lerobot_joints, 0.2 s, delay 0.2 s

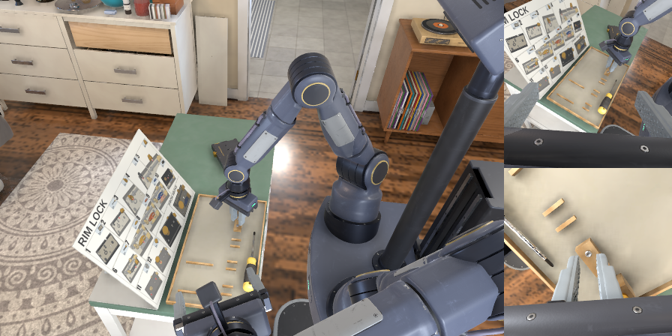R joints -42 44 -38 117 12 30 121, 397 -131 55, 0 0 -100, 87 -50 0, 19. L joints 15 -5 -17 100 40 88 81, 369 277 391, 32 -80 -50, -89 -43 11, 110. Torso joints 565. Base. Camera 290 564 948, 7 -72 -69, -99 -12 3
{"right_j1.pos": -41.7, "right_j2.pos": 44.3, "right_j3.pos": -37.9, "right_j4.pos": 116.6, "right_j5.pos": 11.8, "right_j6.pos": 30.5, "right_j7.pos": 121.2, "right_grip.pos": 17, "left_j1.pos": 15.3, "left_j2.pos": -5.0, "left_j3.pos": -16.9, "left_j4.pos": 99.5, "left_j5.pos": 40.3, "left_j6.pos": 88.3, "left_j7.pos": 81.0, "left_grip.pos": 100, "t1.pos": 564.8, "forward.pos": 0.0, "left.pos": 0.0, "turn_left.pos": 0.0}

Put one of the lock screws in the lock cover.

{"right_j1.pos": -39.2, "right_j2.pos": 47.2, "right_j3.pos": -35.8, "right_j4.pos": 116.5, "right_j5.pos": 13.2, "right_j6.pos": 27.2, "right_j7.pos": 120.1, "right_grip.pos": 17, "left_j1.pos": 15.3, "left_j2.pos": -5.0, "left_j3.pos": -16.9, "left_j4.pos": 99.5, "left_j5.pos": 40.3, "left_j6.pos": 88.3, "left_j7.pos": 81.0, "left_grip.pos": 100, "t1.pos": 564.8, "forward.pos": 0.0, "left.pos": -0.1, "turn_left.pos": 0.0}
